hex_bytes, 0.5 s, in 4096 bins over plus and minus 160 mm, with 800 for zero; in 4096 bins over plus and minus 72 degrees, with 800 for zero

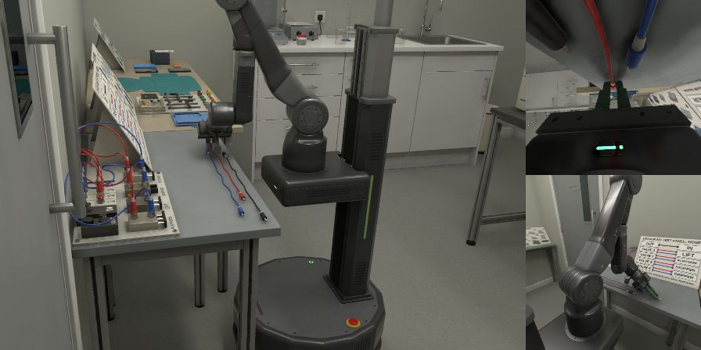R -162 569 1719, -20 62 76, -97 0 -26, 11. Base. Camera 590, 1 38 93, 100 -4 0

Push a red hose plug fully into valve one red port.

7AC84C3FA94791A94DFF4800800800
